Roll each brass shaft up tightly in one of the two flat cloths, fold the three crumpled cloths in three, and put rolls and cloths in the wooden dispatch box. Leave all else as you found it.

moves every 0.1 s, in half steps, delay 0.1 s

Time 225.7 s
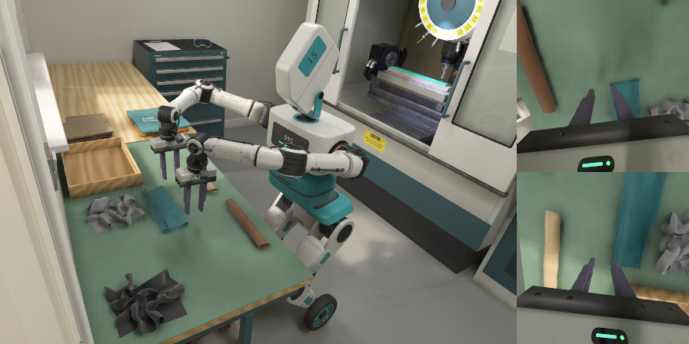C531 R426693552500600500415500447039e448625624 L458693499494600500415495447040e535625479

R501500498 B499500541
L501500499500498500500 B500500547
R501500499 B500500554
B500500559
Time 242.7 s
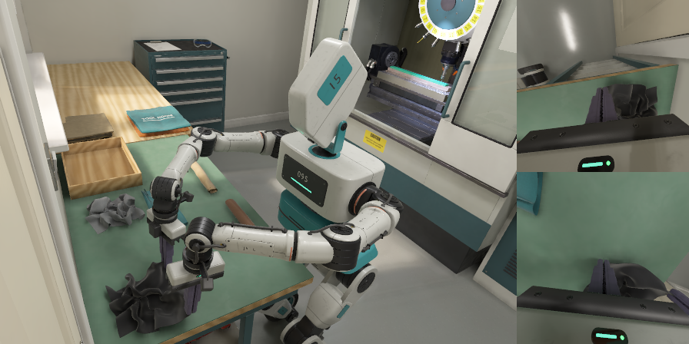C531 R447698441497600496569499428003e463632517 L471694399490599504414493450002e553628393

R525428527497510508500 L527442521492500501500
R528428529497510508500e499452537 L531440526492500501500
R530428530498510506500e503450535 L531438529492500501500e523454503
R530428533499508504500 L533438530493500500500e522454507
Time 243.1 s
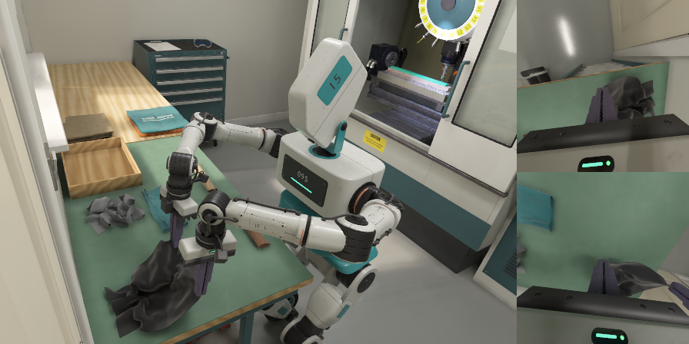C531 R453682447491599494563501423003e462622525 L477681404488599497414488450002e558621392

R532430534498508503500 L534438531496498499500
R533432535499508502500 L535440534
R534432538500506500500 L535440537498500499500
R535434539500506500500 L537442538
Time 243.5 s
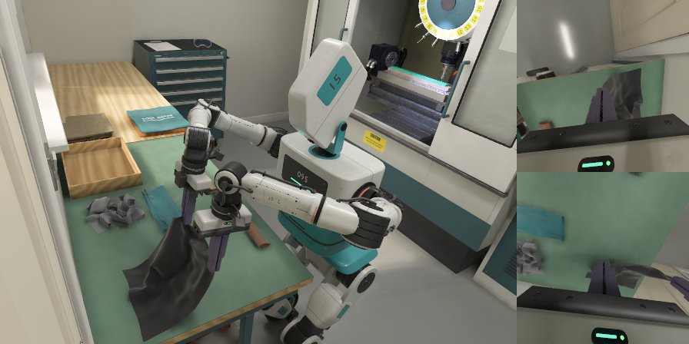C531 R460666455487599493558501419003e463613533 L485667411488599493414486450002e563612393

R536438542501508498500 L540442540
R537438543500508497500e513466533 L540442540e523464510
R538440546500506497500 L538442542
R539442548501506498500 L540444546
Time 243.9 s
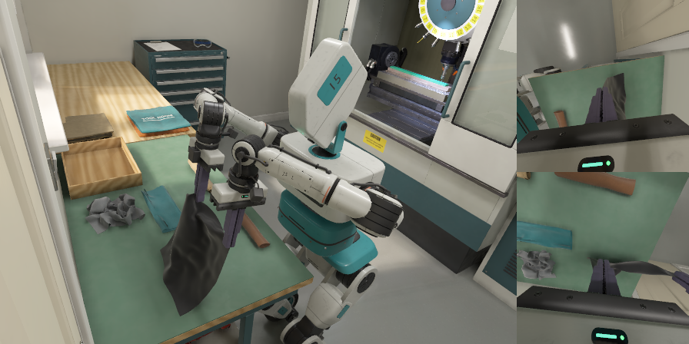C531 R468652464488599492554500416003e465606540 L494654420488599493414486450002e568604394

R541446549501506498500e521464536 L542448550
R544448551500504500500e527458543 L544452548
R544458551500502500500e522468540 L545460550
R544468548501502498500e516480535 L545470547
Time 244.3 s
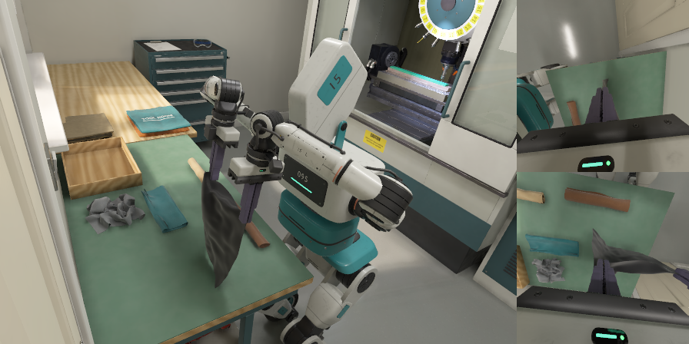C531 R478640476487599492551500414003e469598549 L503643431488599493414486450002e572598397

R540476543502502497500e519480532 L541478539501500498500
R538482539502500497500e521478531 L538482536502500497500
R538484536504500495500e518484526 L538484536504500495500
R536486535505500494500e511490521 L538488536505500494500
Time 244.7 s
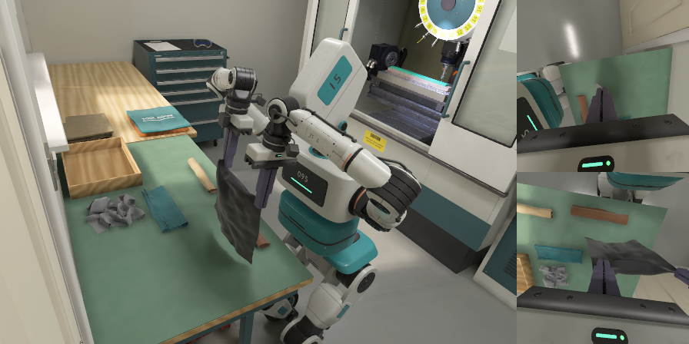C531 R487635485489599493550500413003e474593557 L512638440489599494414487450002e576593400

R533490533505500494500 L536490532505500494500
R531494529504500495500 L529494527502500494500
R521496521501500496500 L520498520501500496500
R512498511502500497500 L513498513502500497500
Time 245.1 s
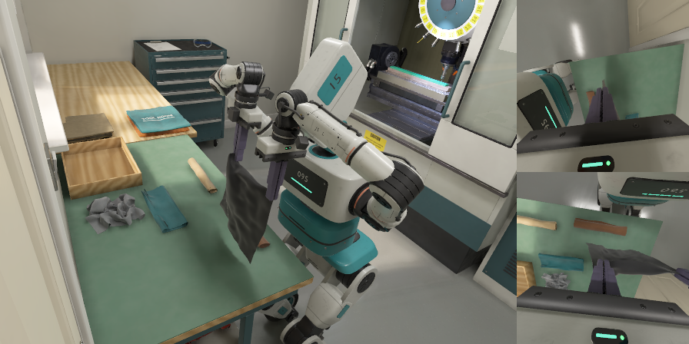C531 R494633492492600496550500413003e476592561 L520636447493600496414492450002e577591401

R505500504 L506500505
R503500500501500498500
hold
hold
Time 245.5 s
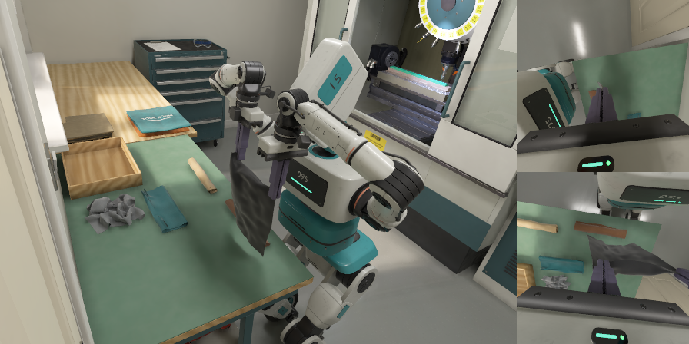C531 R495633493494600497550500413003e476592561 L521636448494600497414493450002e577591401

hold
hold
hold
hold
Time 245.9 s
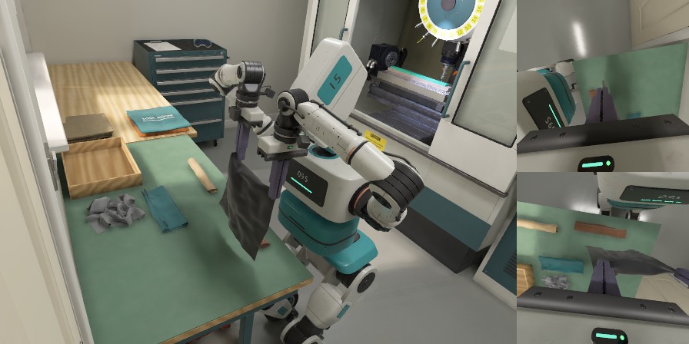C531 R495633493494600497550500413003e476592561 L521636448494600497414493450002e577591401

hold
hold
hold
hold
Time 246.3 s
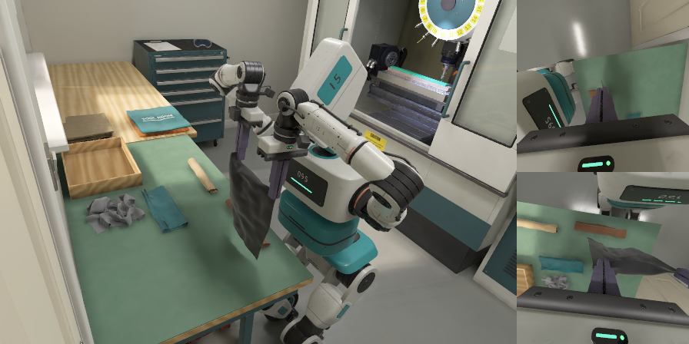C531 R495633493494600497550500413003e476592561 L521636448494600497414493450002e577591401

hold
hold
hold
hold
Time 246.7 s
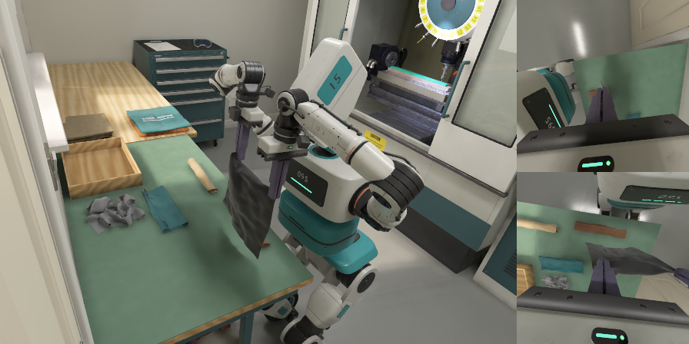C531 R495633493494600497550500413003e476592561 L521636448494600497414493450002e577591401

hold
hold
hold
hold
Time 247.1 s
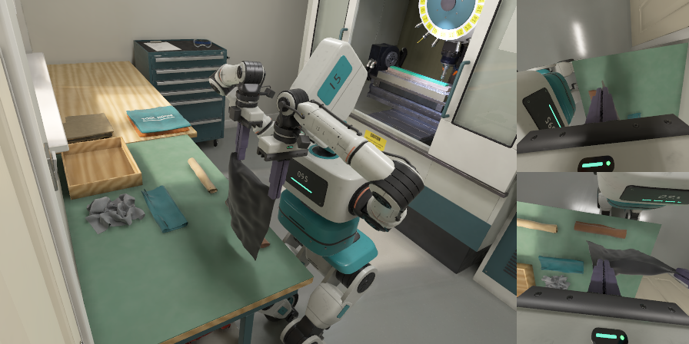C531 R495633493494600497550500413003e476592561 L521636448494600497414493450002e577591401

hold
hold
hold
hold
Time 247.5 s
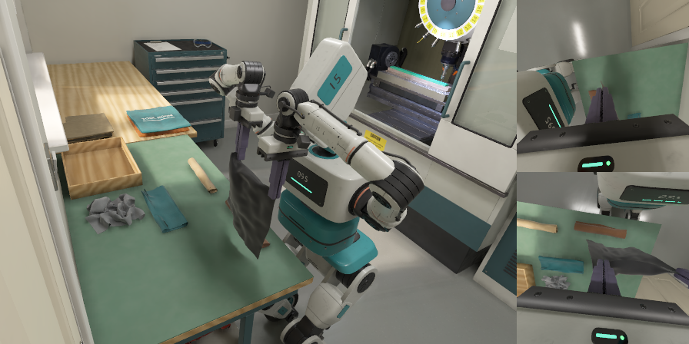C531 R495633493494600497550500413003e476592561 L521636448494600497414493450002e577591401

hold
hold
hold
hold
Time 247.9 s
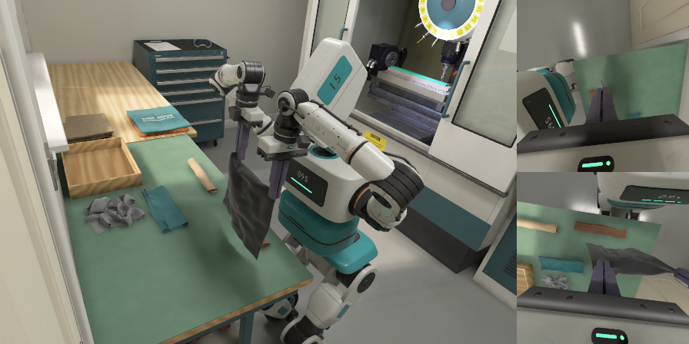C531 R495633493494600497550500413003e476592561 L521636448494600497414493450002e577591401

hold
hold
hold
hold
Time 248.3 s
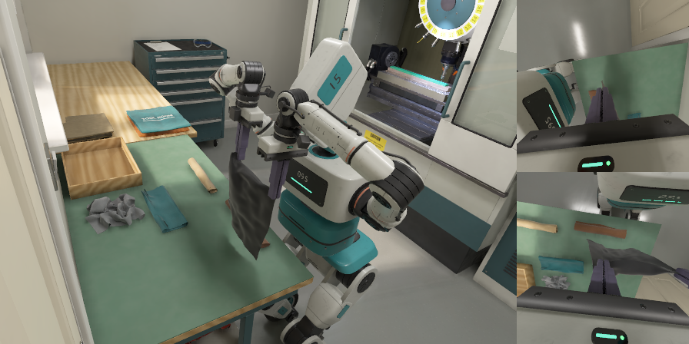C531 R495633493494600497550500413003e476592561 L521636448494600497414493450002e577591401

hold
hold
hold
hold
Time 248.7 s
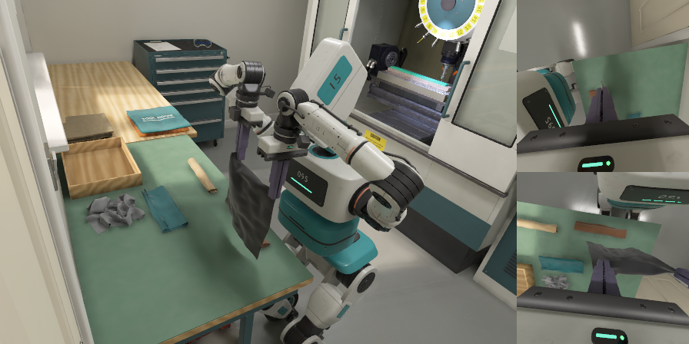C531 R495633493494600497550500413003e476592561 L521636448494600497414493450002e577591401

hold
hold
R500502500
R502506501 L500498500
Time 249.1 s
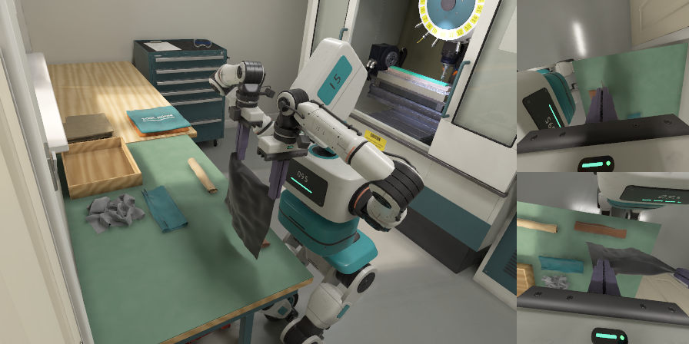C531 R495633493494600497550500413003e476592561 L521636448494600497414493450002e577591401

R502510501 L502498501
R504514501 L502498501
R506518502 L503496500
R506520502 L503496500
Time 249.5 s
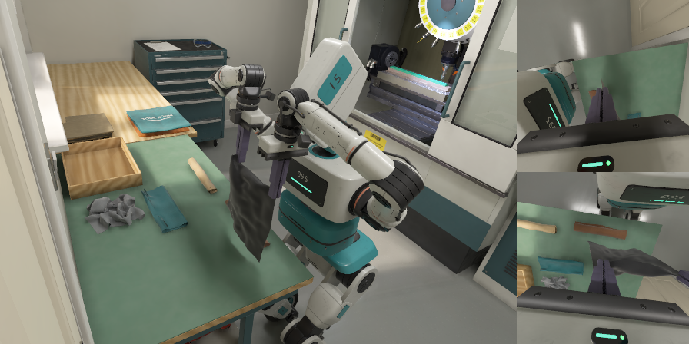C531 R496635493494600497550500413003e475593562 L521636448494600497414493450002e577591401

R506522502 L502496501e506494505
R506522502 L502496501
R506520502
R504516501e501500506 L503498500
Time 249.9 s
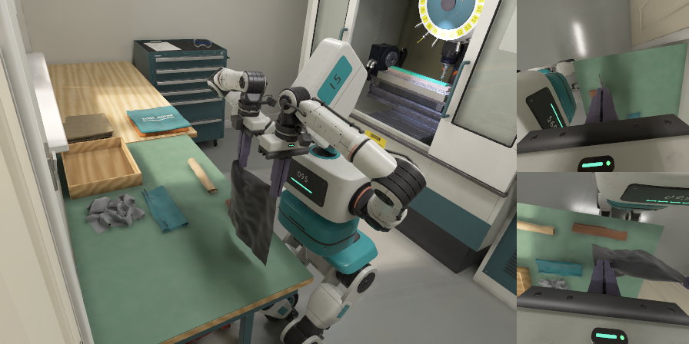C531 R497640494494600497550500413003e474594562 L521635448494600497414493450002e578590402

R503510500
R503506500
hold
hold
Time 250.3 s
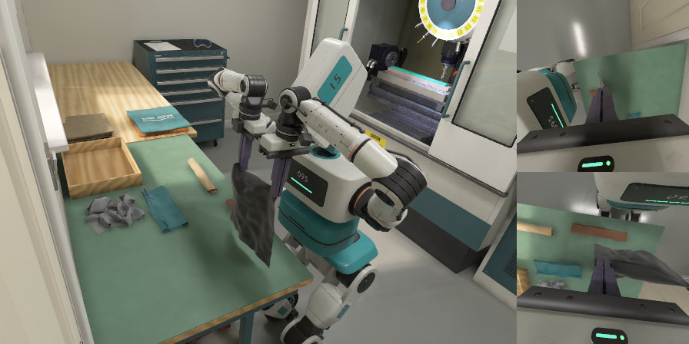C531 R498642494494600497550500413003e474594563 L522634448494600497414493450002e578590402

hold
hold
hold
hold
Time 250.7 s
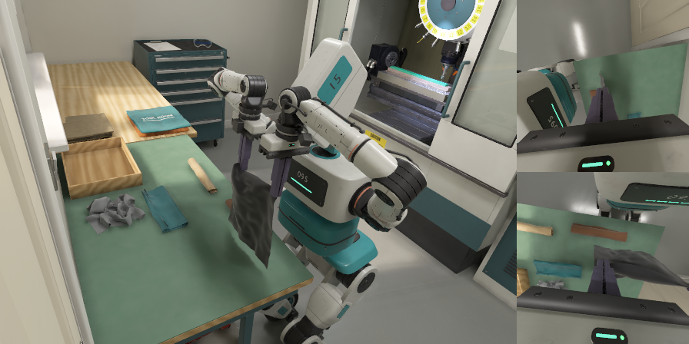C531 R498642493494600497550500413003e474594563 L522634448494600497414493450002e578590402

hold
hold
hold
hold
R496504499 L496504499
